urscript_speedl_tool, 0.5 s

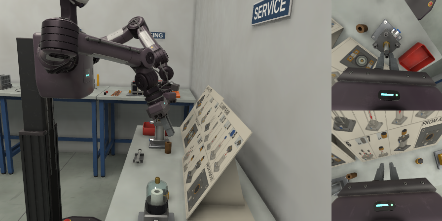R 29 297 917, 45 89 -8, -18 1 -98, 15. L 7 320 1238, 1 100 0, -62 0 78, 13. Base. Camera 462, 1 23 97, 100 -4 0

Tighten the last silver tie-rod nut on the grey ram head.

speedl(in_tool([0.000, 0.000, 0.000, 0.00, 0.00, 0.00]), a=5) # right
rq_move(220) # right
speedl(in_tool([-0.001, 0.001, 0.001, 0.00, 0.00, -0.06]), a=5) # left
rq_move(223) # left
set_base([0.000, 0.000, 0.000])
